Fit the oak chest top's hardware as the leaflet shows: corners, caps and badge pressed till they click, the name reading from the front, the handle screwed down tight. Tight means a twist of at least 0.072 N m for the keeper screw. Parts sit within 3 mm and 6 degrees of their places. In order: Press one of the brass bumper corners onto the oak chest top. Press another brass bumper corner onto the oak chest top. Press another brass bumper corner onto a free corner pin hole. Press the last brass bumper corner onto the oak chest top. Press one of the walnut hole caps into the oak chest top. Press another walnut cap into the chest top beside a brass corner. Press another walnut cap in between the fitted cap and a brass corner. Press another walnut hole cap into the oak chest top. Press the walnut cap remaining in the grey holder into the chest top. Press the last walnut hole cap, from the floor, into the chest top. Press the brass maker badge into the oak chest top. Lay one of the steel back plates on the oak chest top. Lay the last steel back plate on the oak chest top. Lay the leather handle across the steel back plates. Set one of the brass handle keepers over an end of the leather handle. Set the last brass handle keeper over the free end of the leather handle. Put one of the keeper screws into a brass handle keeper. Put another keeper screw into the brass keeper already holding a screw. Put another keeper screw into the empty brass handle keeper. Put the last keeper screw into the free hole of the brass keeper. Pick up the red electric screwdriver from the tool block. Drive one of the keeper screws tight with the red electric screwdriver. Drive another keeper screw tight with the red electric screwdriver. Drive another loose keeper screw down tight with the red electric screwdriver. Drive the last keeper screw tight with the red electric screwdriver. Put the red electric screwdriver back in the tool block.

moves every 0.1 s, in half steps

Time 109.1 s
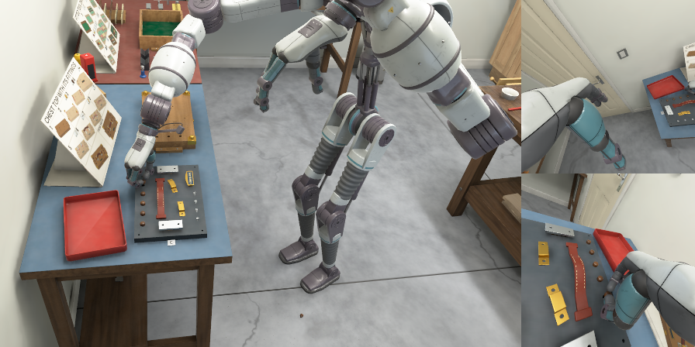C540 R423770547500600500451500413001t524541633i527571636m509554582e464667669 L525625463500600500586500551119t521514652i530370654m506370654e639640470

R500498500
R500482500m500501498e496484502
R500464504e493474509
R497444519e489462531
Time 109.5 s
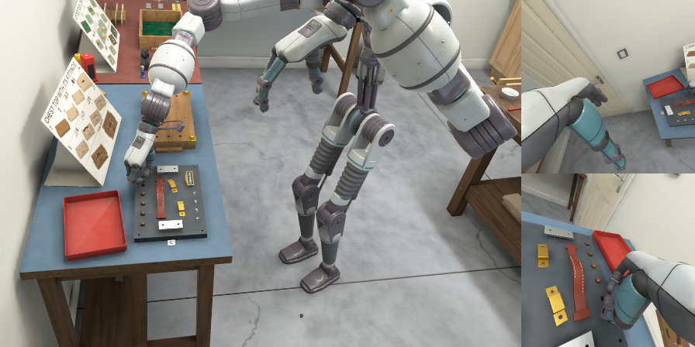C540 R422767547500600500451500413002t524541633i527571636m509555579e463664670 L525625463500600500586500551119t521514652i530370654m506370654e639640470

R498440542
R493458577
R490482602
R490502615e503484601
